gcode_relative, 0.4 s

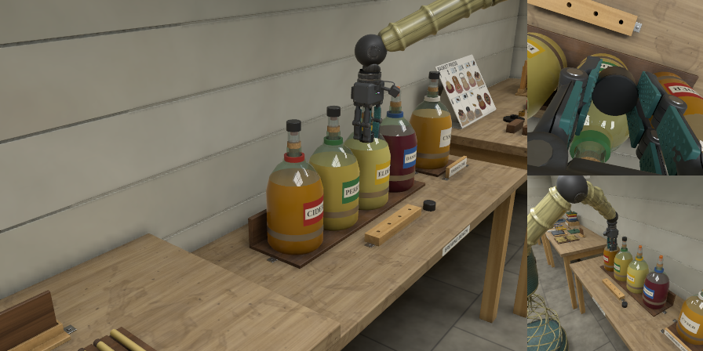R 739 -98 327, 0 1 -100, -9 100 1, 37. Base. Camera -131 1107 770, 69 -63 -36, -68 -73 -3

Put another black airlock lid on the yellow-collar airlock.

G91 G1 X44.7 Y-67.4 Z56.1 A-0.2 B-0.4 C0.0 S28.9
